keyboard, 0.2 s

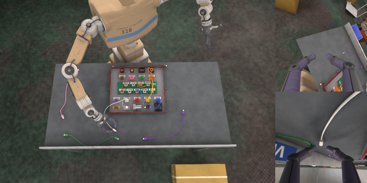R -178 1402 231, 55 75 -37, 55 0 83, 27, tips 0 -22 146, 0 22 146. L 463 1153 739, 28 81 -52, -37 -41 -84, 27, tips 0 22 146, 0 -22 147. Base. Camera 1437, 0 94 34, 100 0 0

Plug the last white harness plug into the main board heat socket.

R> f13 x9 thumb 0 5 0 index 0 -5 0
